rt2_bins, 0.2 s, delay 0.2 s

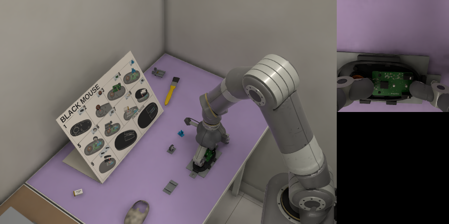R 387 -206 17, 1 0 -100, -31 -95 0, 45, tips 0 -36 158, 30 100 173, 0 32 160, -30 100 173. Base. Camera 285 685 1220, 19 -65 -74, -96 -28 0

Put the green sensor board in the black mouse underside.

0 128 128 129 128 128 128 179 128 126 130 128 128 128 128 131 129 128 128 128 128 128 128
